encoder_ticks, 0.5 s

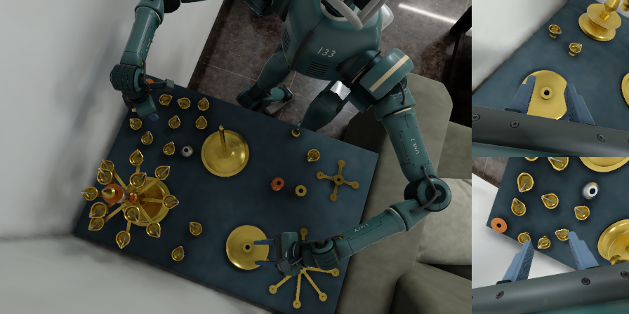R joints 100 30 -85 69 -86 103 -122, 561 -198 202, -1 -1 -100, 32 95 -1, 54. L joints 92 66 -95 83 -63 43 -35, 607 336 146, 59 -48 -65, -64 -77 -1, 45. Torso joints 239. Base. Camera 596 226 1120, -13 -15 -98, -74 68 0
3186,2390,1083,2829,1073,3222,659,54,3097,2802,965,2996,1327,2534,1651,45,239,0,0,2048

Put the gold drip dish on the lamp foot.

3116,2488,1068,2961,1045,3155,685,54,3111,2845,952,3102,1263,2508,1738,45,238,0,0,2048
